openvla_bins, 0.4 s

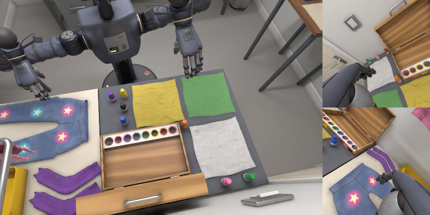R -518 -90 785, 1 41 91, 36 85 -39, 96, tips 15 -12 123, 23 106 124, 6 106 125, -10 40 66, -21 39 60. L 77 -164 656, 1 42 91, -37 -85 39, 96, tips 15 12 123, 21 -106 124, 4 -106 125, -13 -107 122, -28 -104 102. Base. Camera 863, -1 -42 -91

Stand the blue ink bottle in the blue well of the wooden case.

137 130 128 128 128 128 234 128 136 129 128 118 129 129 120 128 128 128 128 128 128 128 128 128 128 128 128 128 255 128 128 128 128 128 128 128 128 128 128 128 128 128 128 128 128 128 128
